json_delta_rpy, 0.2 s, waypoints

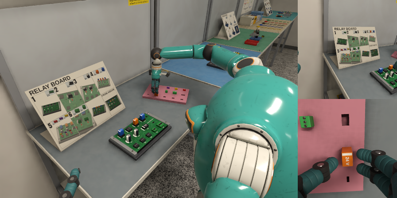R 505 -375 56, -2 3 -100, -21 98 3, 24, tips 0 -21 146, 12 20 146, -12 20 147. L 349 479 326, 76 -64 -7, -64 -77 6, 126, tips 0 75 145, 12 -74 147, -12 -74 147. Base. Camera 61 555 664, 40 -74 -55, -88 -47 -1

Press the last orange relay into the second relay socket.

{"right": {"position": {"x": -0.5, "y": 0.3, "z": -11.0}, "thumb": {"thumb_x": 0.0, "thumb_y": 0.1, "thumb_z": 0.0}, "index": {"index_x": 0.0, "index_y": -0.6, "index_z": -0.1}, "middle": {"middle_x": 0.0, "middle_y": -0.1, "middle_z": -0.1}}, "left": {"position": {"x": 0.0, "y": -0.1, "z": 0.1}}, "base": {"forward": -0.2, "left": -0.2, "turn_left": 0.0}}
